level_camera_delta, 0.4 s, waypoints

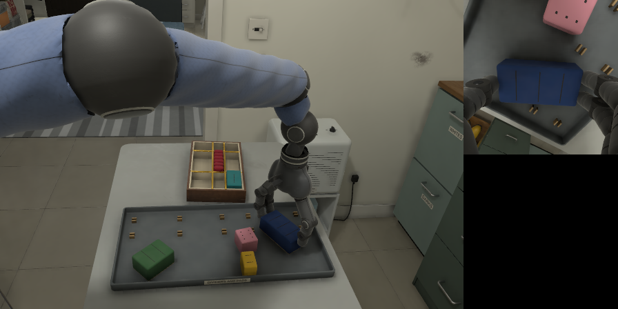R 162 623 701, 0 100 0, -61 0 79, 105, tips 0 -66 177, 15 61 178, -15 61 178. Base. Camera 677, 3 53 85, 100 -6 0

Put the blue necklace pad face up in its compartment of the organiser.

R493440508500502500485t500514501i500489500m500490501 B500500500
